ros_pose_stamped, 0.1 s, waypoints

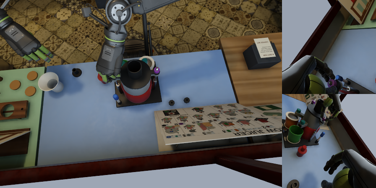R 361 -340 1012, 1 1 -100, 76 64 1, 21, tips 15 29 124, 24 65 125, 6 65 125, -10 40 66, -21 39 59. L 478 -87 1015, 2 3 -100, -84 55 0, 13, tips 15 -30 125, 24 -57 125, 7 -59 125, -10 -43 56, -22 -41 51. Base. Camera 722 1 1513, -29 2 -96, 13 99 -2
right_pose: {position: {x: 0.3608, y: -0.3399, z: 1.0125}, orientation: {x: 0.421, y: 0.907, z: 0.004, w: 0.001}}
right_gripper: {position: 0.0206}
right_thumb: {thumb_x: 0.0153, thumb_y: 0.0290, thumb_z: 0.1239}
right_index: {index_x: 0.0243, index_y: 0.0647, index_z: 0.1255}
right_middle: {middle_x: 0.0064, middle_y: 0.0645, middle_z: 0.1255}
right_ring: {ring_x: -0.0096, ring_y: 0.0403, ring_z: 0.0657}
right_little: {little_x: -0.0211, little_y: 0.0386, little_z: 0.0594}
left_pose: {position: {x: 0.4784, y: -0.0869, z: 1.0148}, orientation: {x: -0.476, y: 0.879, z: 0.007, w: 0.016}}
left_gripper: {position: 0.0133}
left_thumb: {thumb_x: 0.0150, thumb_y: -0.0298, thumb_z: 0.1246}
left_index: {index_x: 0.0241, index_y: -0.0567, index_z: 0.1252}
left_middle: {middle_x: 0.0068, middle_y: -0.0594, middle_z: 0.1252}
left_ring: {ring_x: -0.0101, ring_y: -0.0425, ring_z: 0.0560}
left_little: {little_x: -0.0218, little_y: -0.0415, little_z: 0.0509}
base: {forward: 0.0000, left: 0.0000, turn_left: 0.000}

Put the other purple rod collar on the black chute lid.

right_pose: {position: {x: 0.3604, y: -0.3393, z: 1.0128}, orientation: {x: 0.422, y: 0.907, z: 0.004, w: 0.001}}
right_gripper: {position: 0.0217}
right_index: {index_x: 0.0244, index_y: 0.0652, index_z: 0.1256}
right_ring: {ring_x: -0.0096, ring_y: 0.0404, ring_z: 0.0655}
right_little: {little_x: -0.0208, little_y: 0.0386, little_z: 0.0594}
left_pose: {position: {x: 0.4790, y: -0.0868, z: 1.0064}, orientation: {x: -0.479, y: 0.878, z: 0.001, w: 0.013}}
left_gripper: {position: 0.0007}
left_thumb: {thumb_x: 0.0160, thumb_y: -0.0423, thumb_z: 0.1213}
left_index: {index_x: 0.0225, index_y: -0.0511, index_z: 0.1234}
left_middle: {middle_x: 0.0063, middle_y: -0.0524, middle_z: 0.1222}
left_ring: {ring_x: -0.0102, ring_y: -0.0428, ring_z: 0.0556}
left_little: {little_x: -0.0214, little_y: -0.0415, little_z: 0.0509}
base: {forward: 0.0000, left: -0.0001, turn_left: 0.000}
